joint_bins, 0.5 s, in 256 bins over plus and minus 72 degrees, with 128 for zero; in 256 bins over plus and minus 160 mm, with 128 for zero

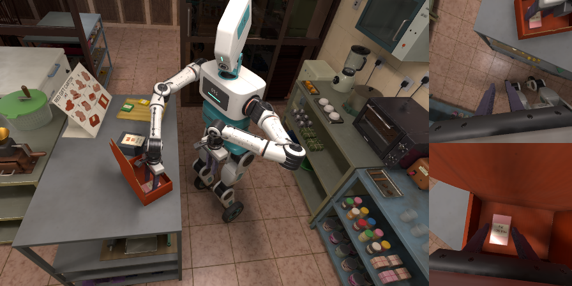R joints 87 -10 -110 48 92 -68 59, 571 64 34, 18 0 -98, 2 -100 0, 65. L joints 109 65 -99 130 101 -91 64, 341 250 185, 0 0 -100, 0 -100 0, 30. Torso joints 385. Base. Camera 828 751 1073, -49 -50 -71, -78 62 9

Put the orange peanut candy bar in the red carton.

149 150 133 170 133 120 139 129 128 128 128 128 128 128 128 60 127 128 128 128
